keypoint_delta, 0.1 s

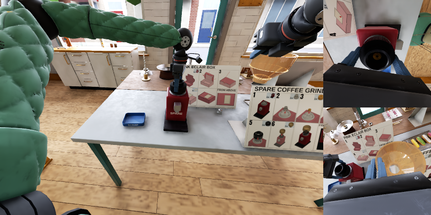R 335 80 417, 15 60 79, 98 0 -19, 7. L 88 254 538, 0 100 0, -31 0 -95, 87. Camera 480, 0 60 80, 100 0 0

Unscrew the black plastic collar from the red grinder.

R501500500506500498493500501 L502500500495500488503502508
